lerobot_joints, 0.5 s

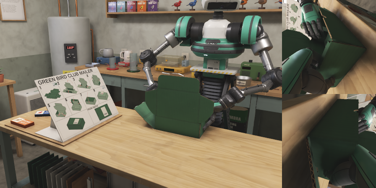R joints 38 44 -68 85 -83 10 68, 546 -108 31, 81 8 -58, -8 100 1, 0, tips 15 43 123, 20 55 126, 3 54 125, -13 54 121, -30 53 110. L joints 21 31 -33 87 71 -44 -87, 525 111 39, 55 -8 -83, -4 99 -12, 4, tips 15 -38 122, 21 -56 123, 4 -57 123, -13 -58 121, -28 -60 109. Torso joints 361. Base. Camera 1620 443 522, -82 -51 -28, -53 85 0
{"right_j1.pos": 37.5, "right_j2.pos": 43.9, "right_j3.pos": -67.7, "right_j4.pos": 85.3, "right_j5.pos": -83.5, "right_j6.pos": 10.0, "right_j7.pos": 68.1, "right_grip.pos": 0, "right_thumb_x.pos": 15.1, "right_thumb_y.pos": 43.0, "right_thumb_z.pos": 122.9, "right_index_x.pos": 19.7, "right_index_y.pos": 55.0, "right_index_z.pos": 125.5, "right_middle_x.pos": 3.5, "right_middle_y.pos": 54.5, "right_middle_z.pos": 124.5, "right_ring_x.pos": -13.1, "right_ring_y.pos": 53.6, "right_ring_z.pos": 121.5, "right_little_x.pos": -30.0, "right_little_y.pos": 52.9, "right_little_z.pos": 109.7, "left_j1.pos": 20.6, "left_j2.pos": 31.3, "left_j3.pos": -32.6, "left_j4.pos": 87.5, "left_j5.pos": 70.7, "left_j6.pos": -44.1, "left_j7.pos": -86.7, "left_grip.pos": 4, "left_thumb_x.pos": 14.9, "left_thumb_y.pos": -37.8, "left_thumb_z.pos": 122.2, "left_index_x.pos": 20.7, "left_index_y.pos": -56.4, "left_index_z.pos": 122.8, "left_middle_x.pos": 4.1, "left_middle_y.pos": -57.0, "left_middle_z.pos": 123.3, "left_ring_x.pos": -12.7, "left_ring_y.pos": -58.3, "left_ring_z.pos": 120.5, "left_little_x.pos": -27.6, "left_little_y.pos": -60.3, "left_little_z.pos": 109.4, "t1.pos": 360.8, "forward.pos": 0.0, "left.pos": 0.0, "turn_left.pos": 0.0}

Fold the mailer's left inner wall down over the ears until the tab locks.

{"right_j1.pos": 36.3, "right_j2.pos": 43.3, "right_j3.pos": -66.5, "right_j4.pos": 84.8, "right_j5.pos": -82.0, "right_j6.pos": 10.0, "right_j7.pos": 65.3, "right_grip.pos": 0, "right_thumb_x.pos": 15.1, "right_thumb_y.pos": 68.0, "right_thumb_z.pos": 110.0, "right_index_x.pos": 19.6, "right_index_y.pos": 34.1, "right_index_z.pos": 115.6, "right_middle_x.pos": 4.2, "right_middle_y.pos": 47.5, "right_middle_z.pos": 121.2, "right_ring_x.pos": -12.6, "right_ring_y.pos": 50.7, "right_ring_z.pos": 120.3, "right_little_x.pos": -30.6, "right_little_y.pos": 52.0, "right_little_z.pos": 109.6, "left_j1.pos": 16.7, "left_j2.pos": 31.4, "left_j3.pos": -33.8, "left_j4.pos": 90.9, "left_j5.pos": 59.5, "left_j6.pos": -35.0, "left_j7.pos": -86.5, "left_grip.pos": 0, "left_thumb_x.pos": 17.9, "left_thumb_y.pos": -42.2, "left_thumb_z.pos": 121.5, "left_index_x.pos": 20.5, "left_index_y.pos": -58.7, "left_index_z.pos": 123.6, "left_middle_x.pos": 4.9, "left_middle_y.pos": -49.9, "left_middle_z.pos": 120.3, "left_ring_x.pos": -11.7, "left_ring_y.pos": -55.3, "left_ring_z.pos": 119.5, "left_little_x.pos": -27.5, "left_little_y.pos": -57.8, "left_little_z.pos": 108.4, "t1.pos": 360.5, "forward.pos": -0.1, "left.pos": 0.0, "turn_left.pos": 0.0}
